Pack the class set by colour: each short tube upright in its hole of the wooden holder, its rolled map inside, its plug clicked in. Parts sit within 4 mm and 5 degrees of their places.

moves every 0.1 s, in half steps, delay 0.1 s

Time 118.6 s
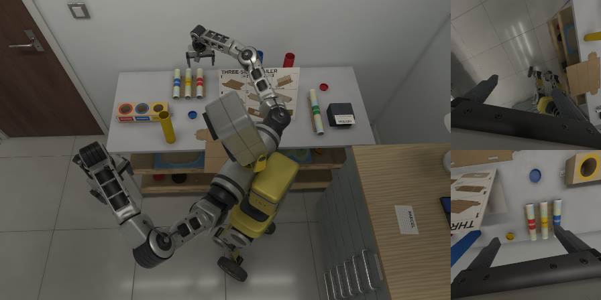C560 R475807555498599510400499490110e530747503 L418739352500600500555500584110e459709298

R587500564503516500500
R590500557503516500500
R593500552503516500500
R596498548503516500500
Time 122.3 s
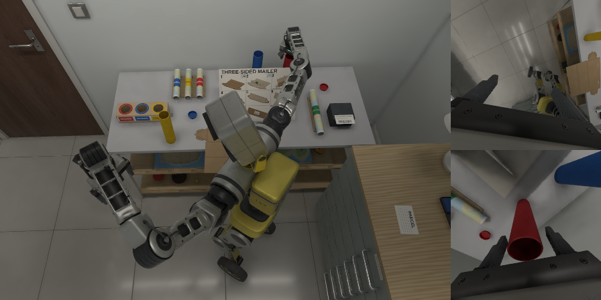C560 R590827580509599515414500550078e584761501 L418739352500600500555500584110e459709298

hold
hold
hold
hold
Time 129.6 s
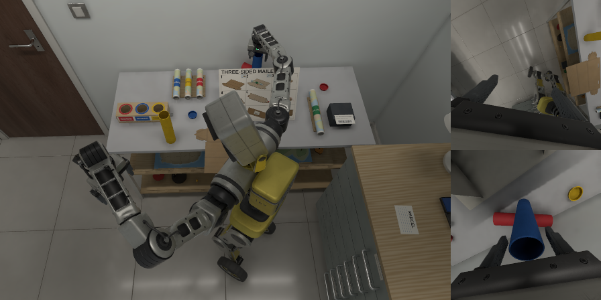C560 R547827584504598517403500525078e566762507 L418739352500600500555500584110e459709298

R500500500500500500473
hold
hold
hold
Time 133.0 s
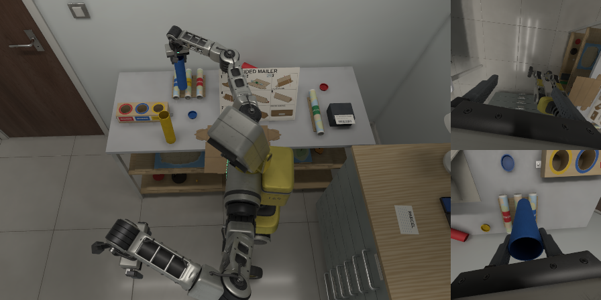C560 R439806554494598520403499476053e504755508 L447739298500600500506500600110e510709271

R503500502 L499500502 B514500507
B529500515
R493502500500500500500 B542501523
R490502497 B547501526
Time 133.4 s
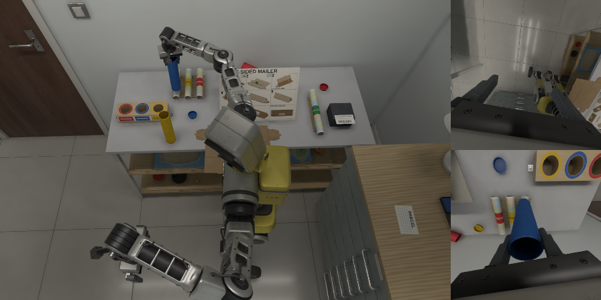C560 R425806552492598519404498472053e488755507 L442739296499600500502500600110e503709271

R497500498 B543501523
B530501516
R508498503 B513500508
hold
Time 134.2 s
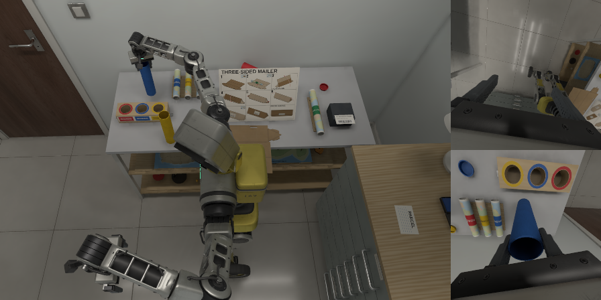C560 R398806545491598519406498467053e468755505 L431739290500600500496500600110e495709270

hold
R500498490
R495494477500502503500
R490488456504504505500
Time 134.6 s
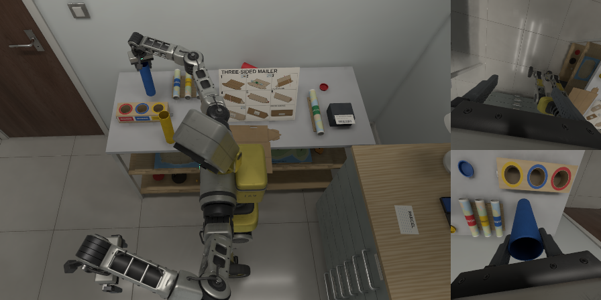C560 R397806543491598519406498467053e469756505 L430739290500600500496500600110e495709270

R488484437505504506500
R484482422504504508500
R480484414506506509500
R482492418504506508500
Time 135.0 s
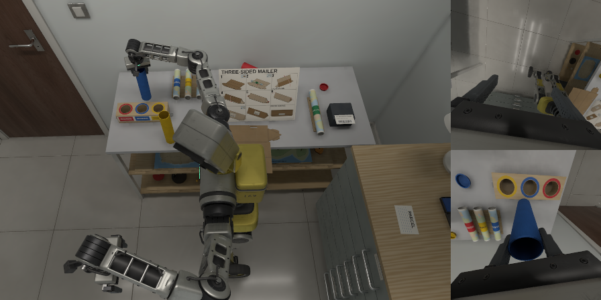C560 R394802529486596523405494470053e473756506 L430739290500600500496500600110e495709270

R486502431504504505500
R492514460502502504500
R496520485
R501514498
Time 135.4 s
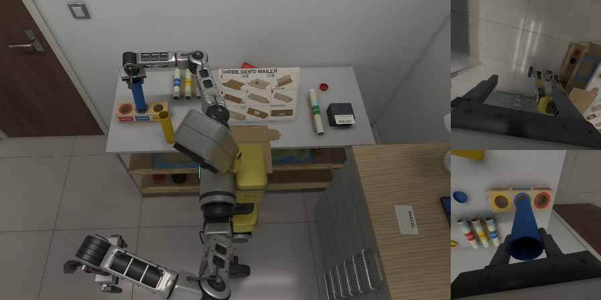C560 R391804516483595526404491472053e473756506 L430739290500600500496500600110e495709270

R500504500
hold
hold
R500510500
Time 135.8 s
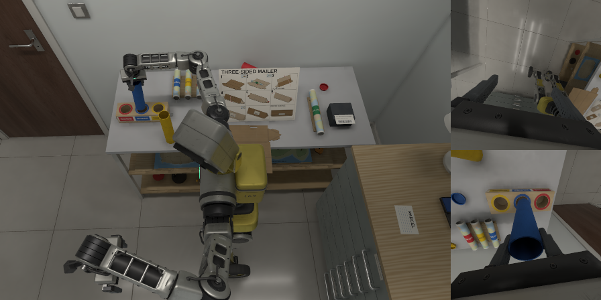C560 R391805516483595526404490472053e473757506 L430739290500600500496500600110e495709270

R500520500
R500520500501500498500
R500514500
R504508498
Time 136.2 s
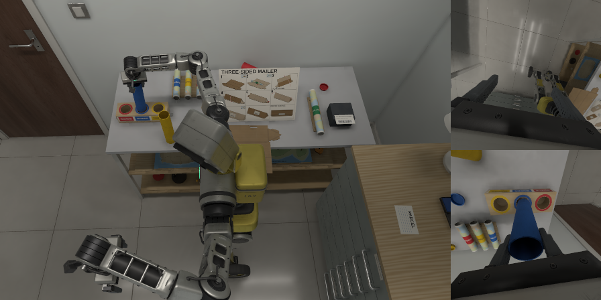C560 R391809516484595526404491472053e472757506 L430739290500600500496500600110e495709270

R505506496
R505504496
R503504500498500499500
R493506507495500494500
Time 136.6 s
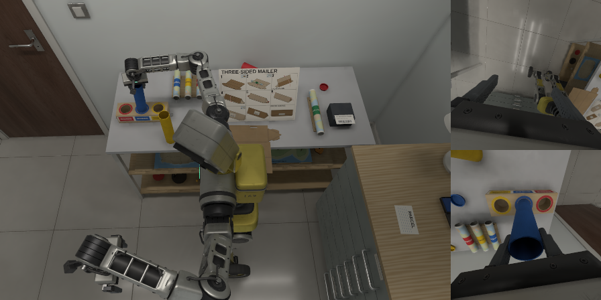C560 R392810516484595526404491472053e473757507 L430739290500600500496500600110e495709270

R482508514491500489500
R476514517490500486500
R474522519490500486500
R482530514493500490500
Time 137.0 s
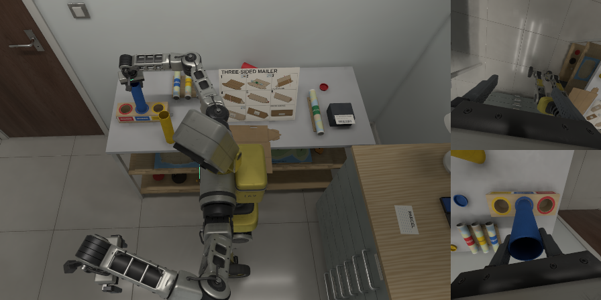C560 R387813519494598519404499473053e463757503 L430739290500600500496500600110e495709270

R491536509
R496536502498500499500e492504494
R499536502e493502495
R500528500
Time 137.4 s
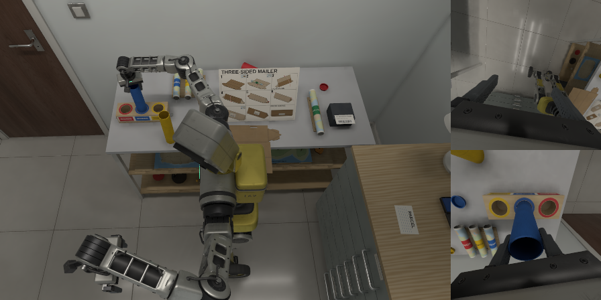C560 R386822520496599516404501473053e459758501 L430739290500600500496500600110e495709270

R500520500
R500510500
hold
hold
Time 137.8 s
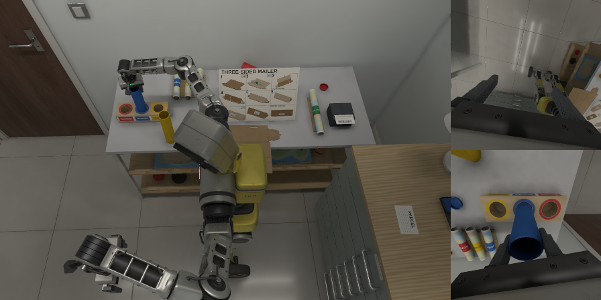C560 R386825520496599517404500473053e459759501 L430739290500600500496500600110e495709270

R500500500500500500515
hold
hold
hold
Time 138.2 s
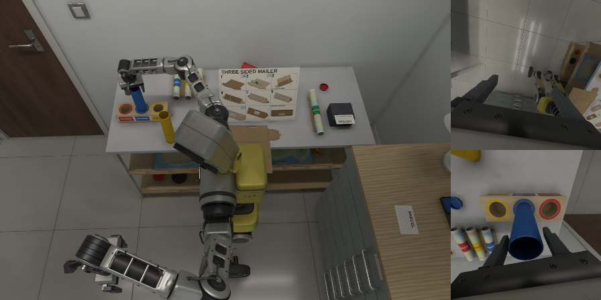C560 R386825520496599517404500473068e459759501 L430739290500600500496500600110e495709270

hold
hold
hold
hold
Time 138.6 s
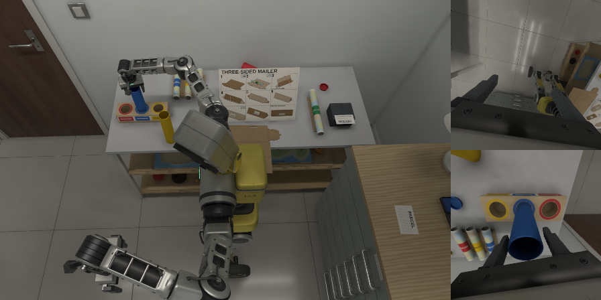C560 R386825520496599517404500473068e459759501 L430739290500600500496500600110e495709270

R500488500
R501474498
R506452495
R515436486500498500503
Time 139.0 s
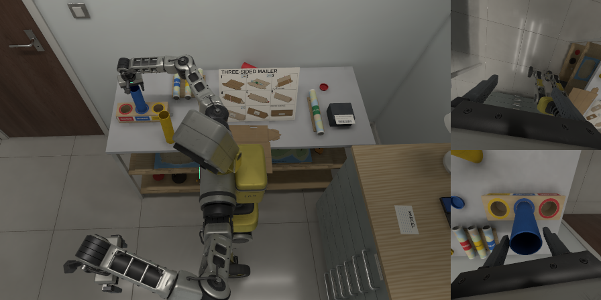C560 R387819520496599517404500473068e460757502 L430739290500600500496500600110e495709270

R538444463496492499500
R560464440492488497500
R573480429491488496500
R577488427491486496503
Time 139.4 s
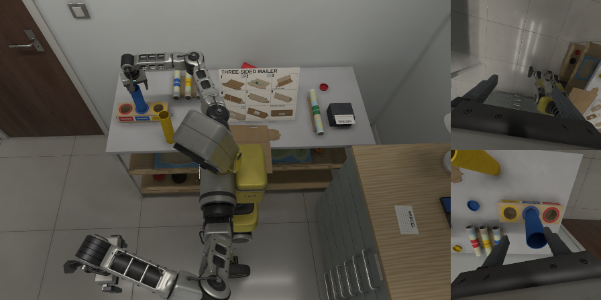C560 R398810508496599512406500465071e473757506 L431739290500600500496500600110e495709270

R577492427491486496500
R575494426492486494500
R576496424491486496500
R575500426489486495504
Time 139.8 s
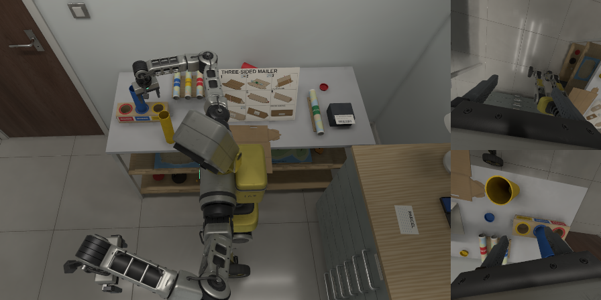C560 R415808492497600506411500455074e486760509 L430739290500600500496500600110e495709270

R570506432491488496500
R559512441493490495500
R537518462493494495500
R516522484497496498500
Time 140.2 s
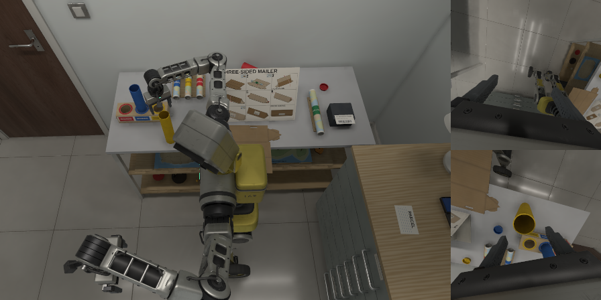C560 R428810480499600501414500449078e493762510 L431739290500600500496500600110e495709270

R505516496498498499500
hold
hold
R498510499
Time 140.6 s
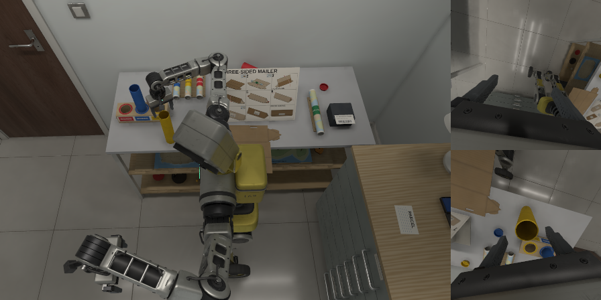C560 R428812480500600500415500448078e494762510 L430739290500600500496500600110e495709270

R497522500
R499538502
R500552500
R498550499
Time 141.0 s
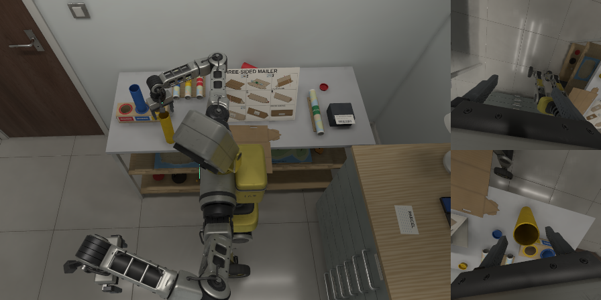C560 R428820480500600500415500448078e494762510 L430739290500600500496500600110e495709270

R498540499
R500530500
R500522500
hold
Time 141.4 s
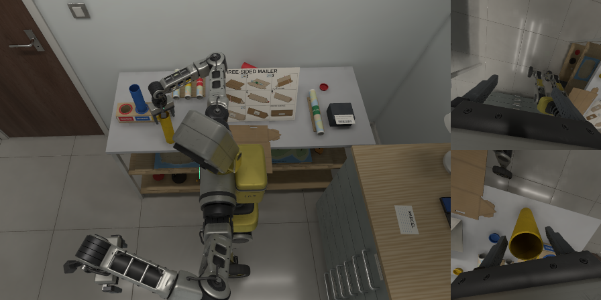C560 R428827480500600500415500448078e493762510 L430739290500600500496500600110e495709270

R500502500
R500500500500500500473
hold
hold
